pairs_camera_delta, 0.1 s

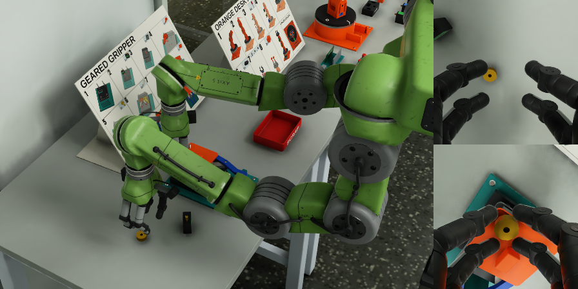R -102 25 1738, 1 74 67, -13 -67 73, 13, tips 18 -15 147, 18 14 147, -18 14 147, -18 -14 146. L -160 167 1540, 1 74 67, -49 59 -64, 34, tips 19 25 147, 18 -25 147, -18 -24 147, -18 25 146. Base. Camera 2130, 0 -74 -67

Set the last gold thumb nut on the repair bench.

R: position x=+0 y=-6 z=-4 rotation rx=+0.1 ry=+21.5 rz=+19.4 grip=-1 thumb thumb_x=+0 thumb_y=+0 thumb_z=+0 index index_x=+0 index_y=+0 index_z=+0 middle middle_x=+0 middle_y=+1 middle_z=+0 ring ring_x=+0 ring_y=+0 ring_z=+0 | L: position x=+0 y=+0 z=+0 grip=+1 thumb thumb_x=+0 thumb_y=+0 thumb_z=+0 index index_x=+0 index_y=+0 index_z=+0 middle middle_x=+0 middle_y=+0 middle_z=+0 ring ring_x=+0 ring_y=+0 ring_z=+0 | base forward=+0 left=+0 turn_left=+0.0
